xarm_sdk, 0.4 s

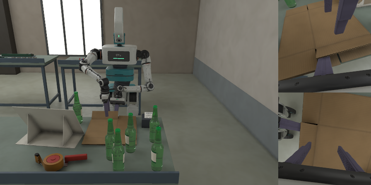R 561 -44 838, 1 7 -100, 100 5 1, 96. L 477 5 760, 68 -7 -73, -9 -100 0, 0. Base. Camera 2156 251 1592, -94 -2 -34, -3 100 1
right.set_servo_cartesian([561.2, -44.5, 838.3, 179.4, -4.2, 92.7])
right.set_gripper_position(638)
left.set_servo_cartesian([476.8, 5.5, 760.0, 179.6, -43.1, -5.0])
left.set_gripper_position(0)
base.move(0.0, 0.0, 0.0)

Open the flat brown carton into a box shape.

right.set_servo_cartesian([503.2, -124.9, 843.6, 180.1, -4.8, 92.3])
left.set_servo_cartesian([477.7, 7.9, 747.4, 180.0, -41.9, -5.2])
base.move(-0.1, 0.1, 0.0)
